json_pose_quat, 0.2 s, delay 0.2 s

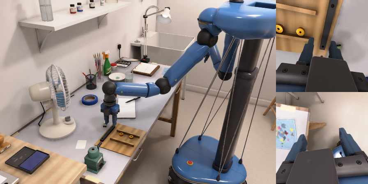R 364 -410 896, 36 -24 -90, -80 -57 -16, 80. L 372 707 838, 0 0 -100, 96 26 0, 38. Base. Camera -432 1495 1660, 54 -69 -48, -78 -62 2
{"right": {"position": [0.364, -0.410, 0.896], "rotation": [0.023, 0.859, -0.461, 0.221], "gripper": 0.080}, "left": {"position": [0.372, 0.707, 0.838], "rotation": [0.001, 0.607, 0.795, -0.002], "gripper": 0.038}, "base": [0.000, 0.000, 0.000]}

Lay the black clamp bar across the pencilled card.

{"left": {"position": [0.381, 0.713, 0.798], "gripper": 0.026}}
